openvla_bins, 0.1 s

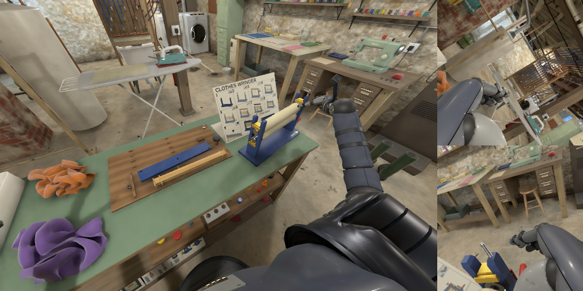R 442 -213 717, -41 -16 90, 87 -37 33, 96, tips 15 -12 123, 21 102 125, 4 106 125, -12 107 122, -28 104 102. L -465 132 278, 36 -78 52, 93 28 -23, 96, tips 15 12 123, 21 -106 124, 4 -106 125, -13 -107 122, -28 -104 102. Base. Head -26 46. Camera 582, 0 -70 -72

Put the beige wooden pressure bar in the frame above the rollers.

125 134 118 135 128 124 236 128 134 128 128 123 129 128 123 128 128 123 128 128 124 130 128 128 128 128 128 128 255 128 128 128 128 128 128 128 128 128 128 128 128 128 128 128 128 128 128 128 128
